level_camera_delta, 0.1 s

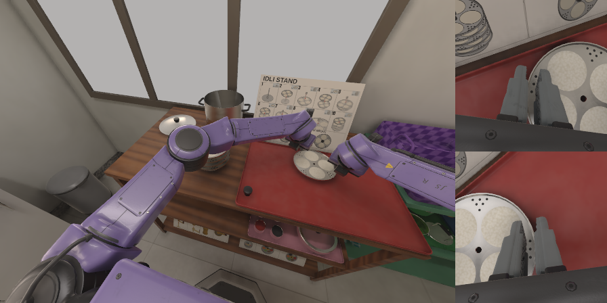R 422 440 357, 43 80 41, 69 0 -72, 14. L 309 439 475, 43 80 42, 69 0 -72, 14. Base. Head 17 45. Camera 1285, 0 71 71, 100 0 0

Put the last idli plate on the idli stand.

R500522500 L500521501 B500500500
